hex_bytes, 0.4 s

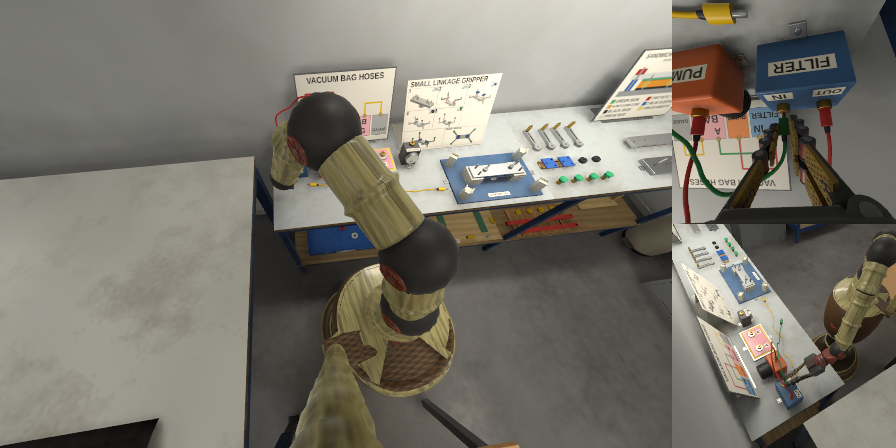R -163 730 678, 2 51 86, -100 0 2, 16. Camera 865, 0 91 42, 100 0 0

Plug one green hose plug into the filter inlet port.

8987E583E80C8467F2FFF
